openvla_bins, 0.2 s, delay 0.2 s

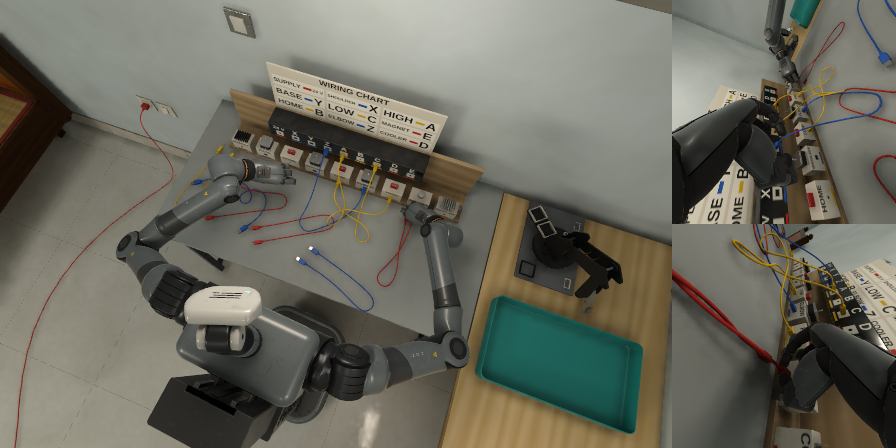R 282 -41 1368, 17 -18 97, -84 -54 5, 1, tips 17 32 108, 25 55 109, 6 45 63, -14 44 56. L -173 -157 1228, 22 -18 96, -97 -12 21, 15, tips 18 -24 108, 26 -68 109, 6 -43 74, -13 -40 66. Base. Camera 2108, 0 -34 -94

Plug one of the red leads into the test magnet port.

129 124 130 129 128 127 0 128 128 128 128 128 128 128 128 128 128 128 128 128 128 128 128 128 128 41 128 128 128 128 128 128 128 128 128 128 128 128 128 128 128
